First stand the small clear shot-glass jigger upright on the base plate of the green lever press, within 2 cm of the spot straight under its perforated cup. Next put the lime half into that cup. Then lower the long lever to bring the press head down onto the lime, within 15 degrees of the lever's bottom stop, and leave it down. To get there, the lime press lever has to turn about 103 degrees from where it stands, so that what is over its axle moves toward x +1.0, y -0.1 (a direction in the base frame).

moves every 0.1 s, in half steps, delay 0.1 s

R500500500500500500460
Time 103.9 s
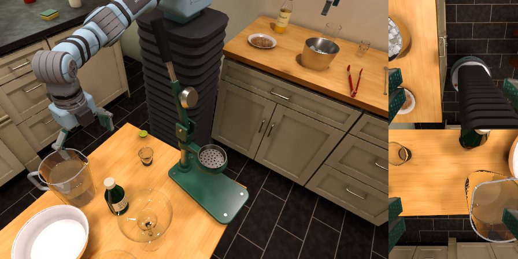C548 R438625350500600500445500417120e445575410 L638586495500600500445500417120e590546526

R506502492495502502460
R518504478489506503460
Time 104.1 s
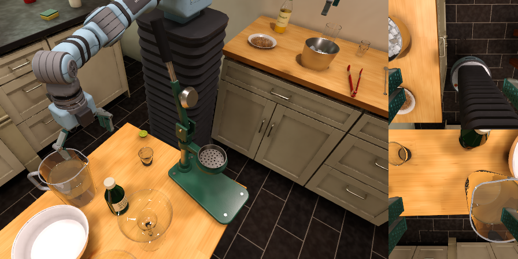C548 R438625350500600499444500417112e445575409 L638586495500600500445500417120e590546526

R530508466481508506469
R539512457473510508500
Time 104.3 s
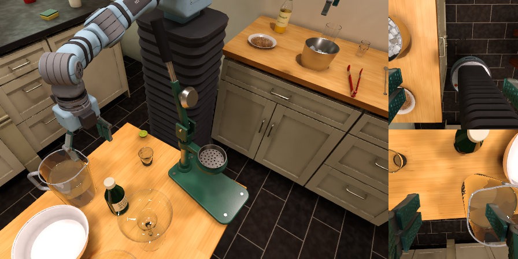C548 R441626347498600495442494419075e445576410 L638586495500600500445500417120e590546526

R543516453467510507500
R542518455466510504500
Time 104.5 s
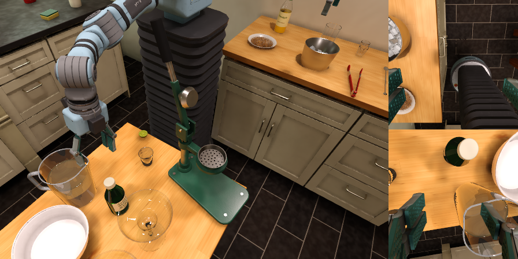C548 R445628342493598484439483422074e443577410 L638586495500600500445500417120e590546526

R541520461466512504500
R538522466464512504500
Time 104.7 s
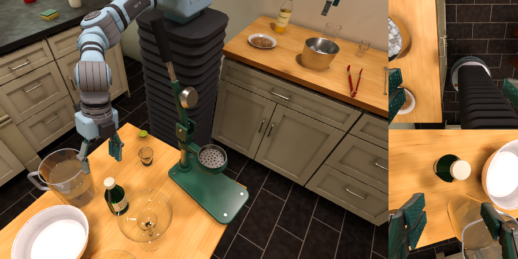C548 R449630337489596472437472428074e441578412 L638586495500600500445500417120e590546526

R535526469465510502500
R531528476466508500500
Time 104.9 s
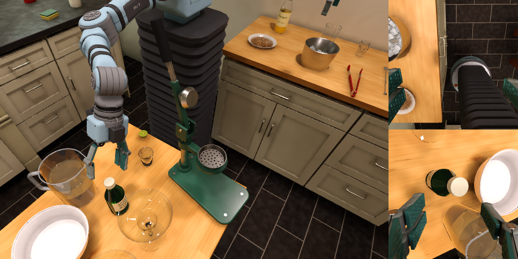C548 R453633334485591460434461436074e439578413 L638586495500600500445500417120e590546526

R529526484464510499500
R528526494464510499500
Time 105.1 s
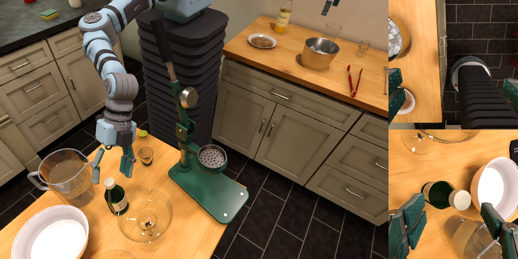C548 R456636332483585450432453444074e438580413 L638586495500600500445500417120e590546526

R524522506465510497500
R520520518469512495500
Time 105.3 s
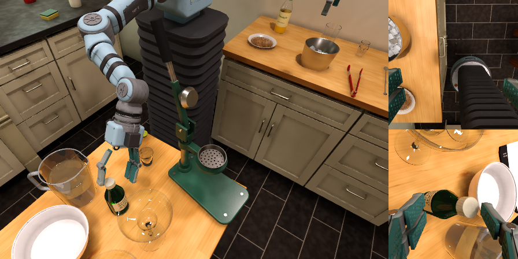C548 R459639331480577439430446454074e437581414 L638586495500600500445500417120e590546526

R517518532470514493500
R514516542471516491500
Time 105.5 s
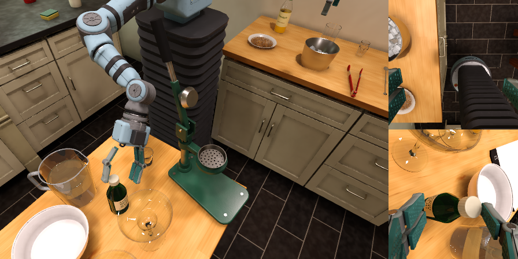C548 R461640333479571433428442462074e435581415 L638586495500600500445500417120e590546526

R512510550473516488500
R510506558474516484500
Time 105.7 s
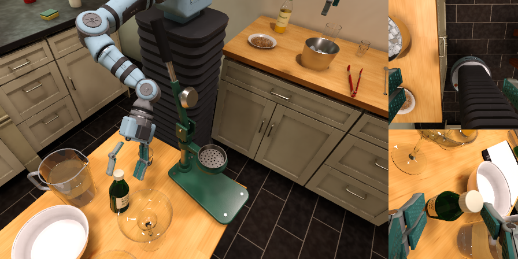C548 R462641338476563426424441474074e434581416 L638586495500600500445500417120e590546526

R510502566475518482500
R512500572478518482500
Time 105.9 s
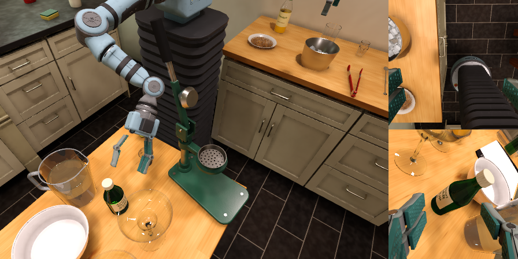C548 R464642346475555420418444487074e433580417 L638586495500600500445500417120e590546526

R510502578479518480500
R509508582479516475500
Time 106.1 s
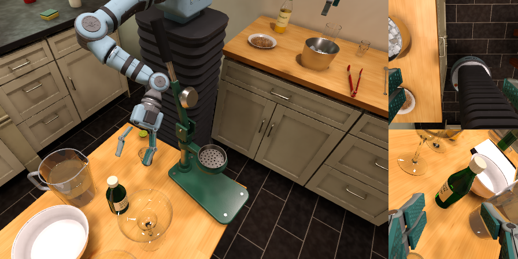C548 R466642354474550417413450497074e431583419 L638586495500600500445500417120e590546526

R511518581480516474500
R515532578486514472500
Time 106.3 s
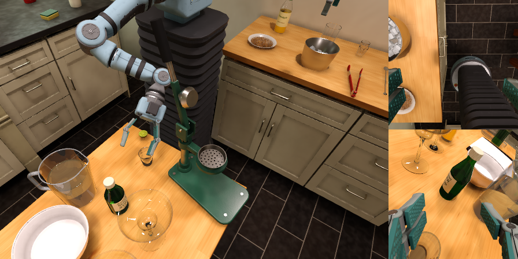C548 R467643363474546415409459506074e429590423 L638586495500600500445500417120e590546526

R522544578486512470500
R525550572487510473500
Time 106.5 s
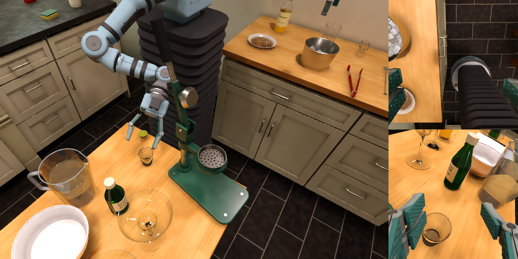C548 R469647372475544414405470512074e427603432 L638586495500600500445500417120e590546526

R526550566489508478500
R518542551492506485500
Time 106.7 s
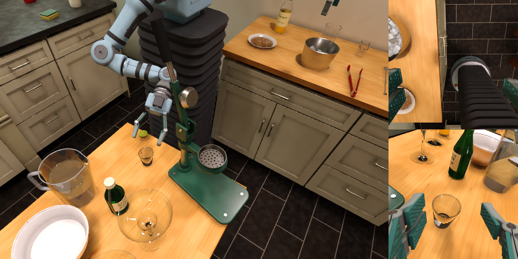C548 R472652379476543413403481517074e428615444 L638586495500600500445500417120e590546526

R513528532497504489500
hold
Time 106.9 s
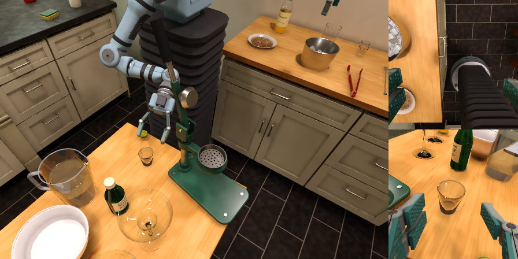C548 R474656384476542412403486520074e431623454 L638586495500600500445500417120e590546526

hold
R498502499
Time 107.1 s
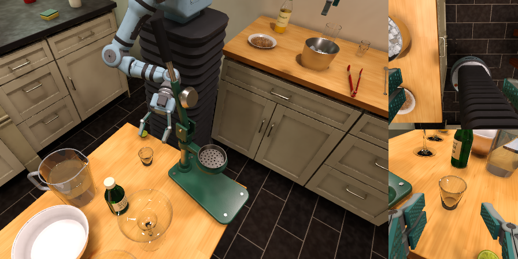C548 R474657385476542412403487520074e432625457 L638586495500600500445500417120e590546526

hold
hold
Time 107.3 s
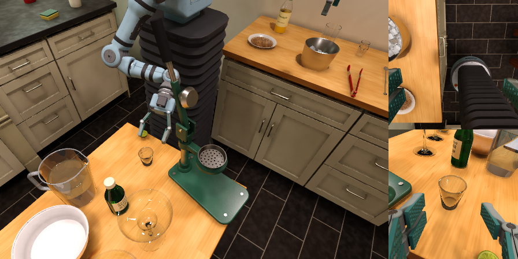C548 R474657385476542413403487520074e432625457 L638586495500600500445500417120e590546526

R495504484
R491512466498500499500
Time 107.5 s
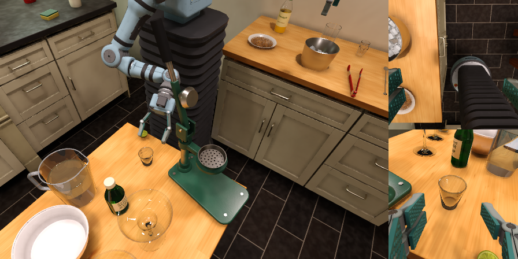C548 R474657384476542413403487520074e432625457 L638586495500600500445500417120e590546526

R488516455
R488518450
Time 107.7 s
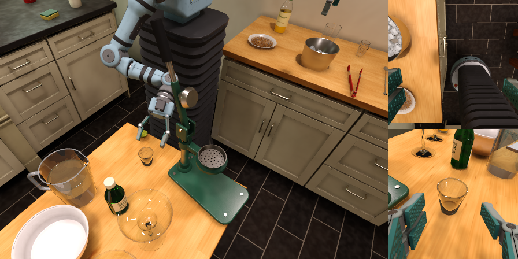C548 R473659380476541412403488520074e432624454 L638586495500600500445500417120e590546526

R488518450
R490516456
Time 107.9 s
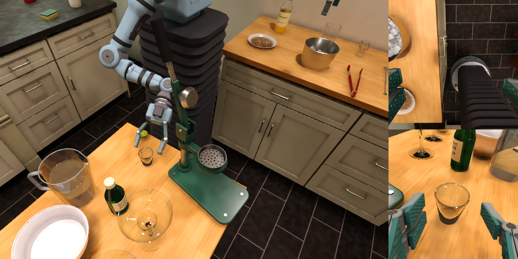C548 R471661374476541412403488520074e432622450 L638586495500600500445500417120e590546526

R492512464
R495508475
